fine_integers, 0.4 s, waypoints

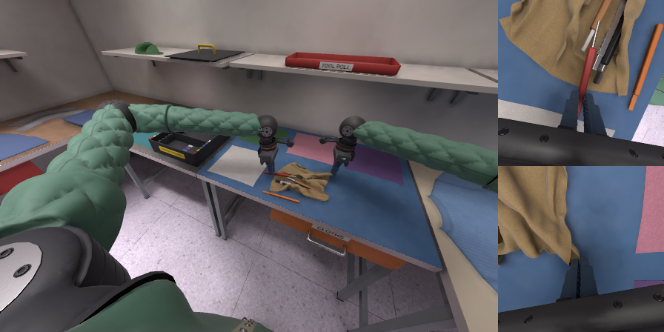R 791 -87 789, -7 0 -100, 99 8 -7, 2. L 672 165 801, 1 -19 -98, -100 -5 0, 10. Base. Camera 141 36 1296, 69 31 -66, 41 -91 0
79094,-8704,78931,-20890,-22727,721,221,67212,16488,80106,21793,-20625,2098,975,0,0,0

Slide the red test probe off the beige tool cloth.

80543,-9229,78730,-20889,-22748,708,0,67279,16658,80522,21795,-20632,2087,48,2,-2,2
